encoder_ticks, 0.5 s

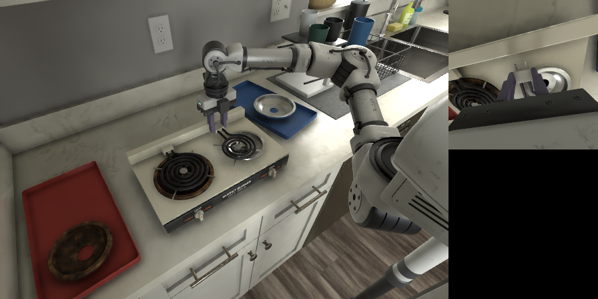R joints 46 106 -82 105 -72 94 -119, 711 69 107, 0 0 -100, -1 -100 0, 33. Torso joints 679. Base. Camera 201 393 585, 59 -41 -69, -57 -82 -1
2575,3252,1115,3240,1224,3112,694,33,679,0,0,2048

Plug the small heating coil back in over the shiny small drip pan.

2640,3227,1103,3261,1197,3103,649,0,679,0,0,2048
